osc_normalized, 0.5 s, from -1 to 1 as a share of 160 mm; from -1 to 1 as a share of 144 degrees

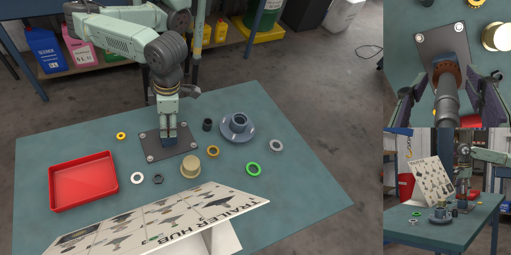R 704 -63 102, 0 0 -100, 100 -2 0, 60. Base. Camera 1107 -88 642, -57 14 -81, 15 99 7

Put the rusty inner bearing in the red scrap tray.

[0.000, 0.001, -0.006, 0.000, 0.001, 0.000, 0.43, 0.000, 0.000, 0.000]
